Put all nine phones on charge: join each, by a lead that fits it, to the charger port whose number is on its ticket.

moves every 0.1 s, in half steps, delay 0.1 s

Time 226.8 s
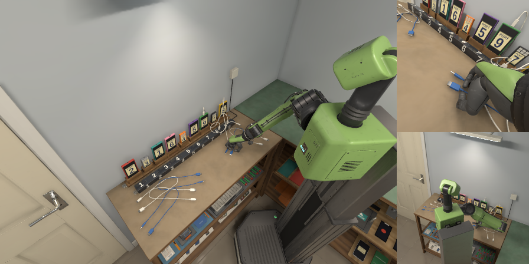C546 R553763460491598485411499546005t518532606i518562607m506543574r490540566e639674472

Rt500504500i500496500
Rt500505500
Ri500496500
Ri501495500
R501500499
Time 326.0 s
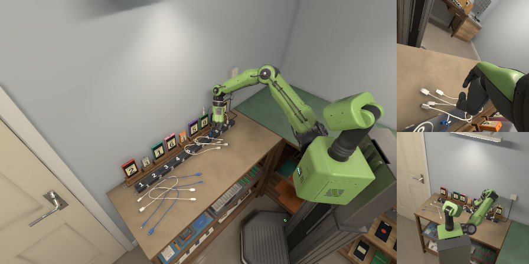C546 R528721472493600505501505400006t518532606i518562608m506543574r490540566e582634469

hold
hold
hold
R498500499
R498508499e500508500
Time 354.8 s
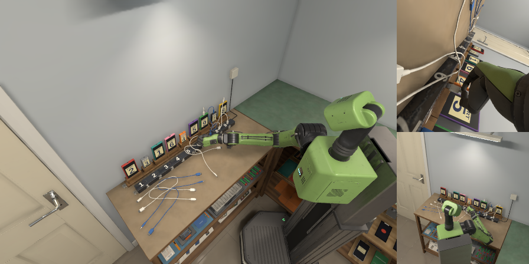C546 R500742472436523573425499434000t514538607i519550608m507544569r490541561e621735457

R506508499498500499500
R507508500t504507497i501494496m500500499
R507508500500500497500t505508496i502493495r500500499
R506508499t505509496i502492495
hold
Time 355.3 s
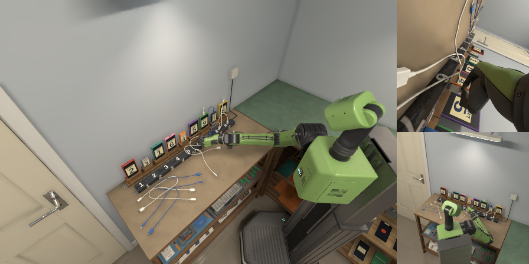C546 R501743472436524573425499434000t514538607i519551608m507544568r490541561e622735457

R500510503t505510495i502491494
Rt505511495
Rt505511494i502490493
Rt505512494i502489493
hold
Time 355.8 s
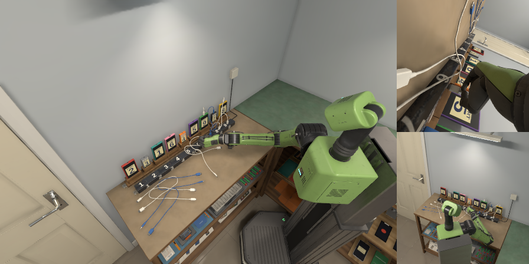C546 R501743472435524573425499434000t514539607i520551608m507544568r490541560e622735457

Rt505513493i502488492m500500499
hold
Rt506514491i503487490r500500499
hold
R500512503t506515491i503486490m500500499
R502518504
R501522506t506516490i503485489r500501499
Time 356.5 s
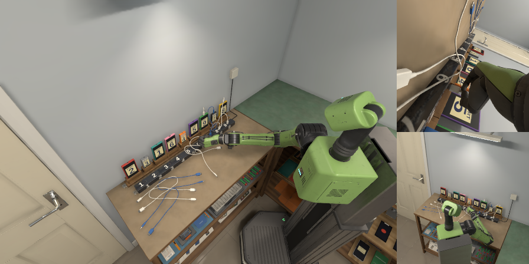C546 R501743472435524573425499434000t513539607i519551608m507544567r490541559e622735457

R502524507500500497500
R501528508t507517489i504484488m500500499
R501532508
R500528507t507518488i504483487r500500499
R501532506
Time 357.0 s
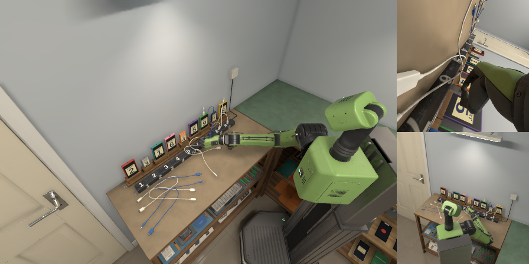C546 R501745472435523572426499433000t513539607i519551608m507544566r490542558e623735457

R501536506t507519487i504482486m500501499
R495504504500500500500
Rt510520487i505481484m500501499
R495502504
Rt509521485i505481483m500500499r500501499
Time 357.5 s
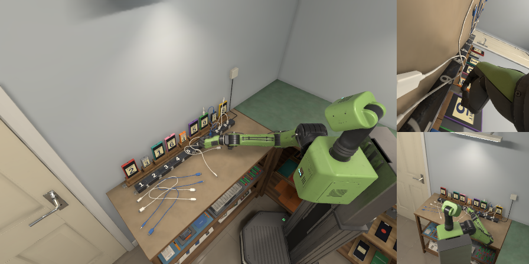C546 R501745472434523572426498433000t511540607i519550609m507545565r490542557e623736457

hold
Rt509522484i505480482m500500499
hold
R500508500
R500514500
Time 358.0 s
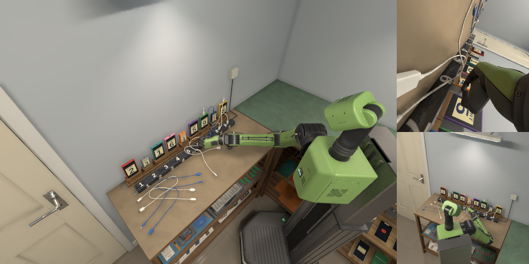C546 R501745472434523572426498433000t511540606i519550609m507545563r490543557e623736457

R502516501
R500516503500502497500
R500514503
R499508504t510522485m500500499r500500499
Rt509518487i504483485m499500500r500499500
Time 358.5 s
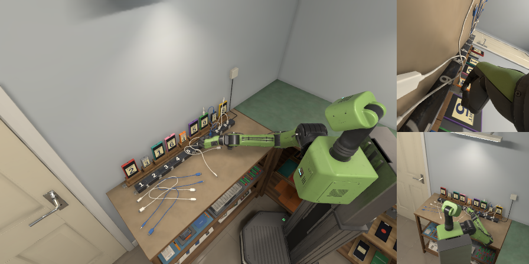C546 R501745472434522572426498433000t511540606i519550609m507545563r490543556e623736456

R500506503t507507494i501495493m499501503r500498504
Rt505495500i499509498m500497507r500500507
Rt504491500i498513499m500499506r500498508
Rt505489502i498514501r500499506
R497502500t503493501i498511501m500500502
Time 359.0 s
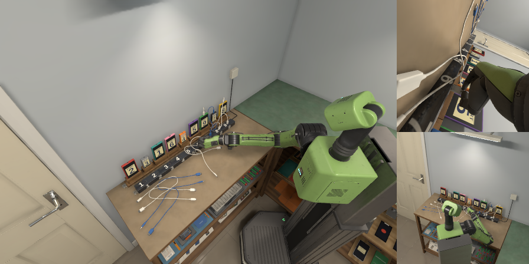C546 R501746472435523572426499433003t515534606i518560607m506543569r490541564e623736456

Ri500503501m500500502
Rt503499500i500499500m500500504
R504502498
R509500492498498499500i500498500
R522498484500496497500t503500500m500500501
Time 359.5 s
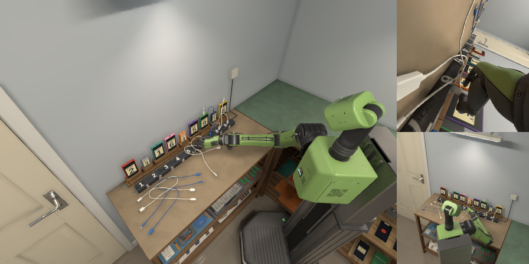C546 R501746472435523572426499433010t516529606i517565608m506544573r490541566e623736456

R535496477499494494500
R550484470500494490500t500501500
R561472466500494487500t499501500
R564460466499498484500
R561454469500504483500
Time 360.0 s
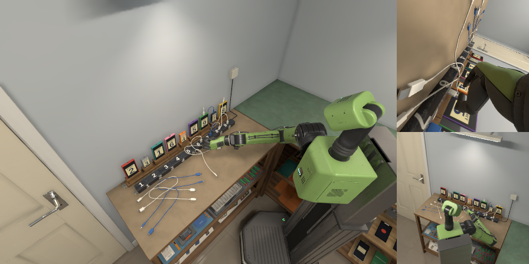C546 R511743466433528569429503430010t519529606i518564608m506543574r490541566e631730463

R544462478500506487500t499500500
R523480490
hold
R500500500500500500500
hold
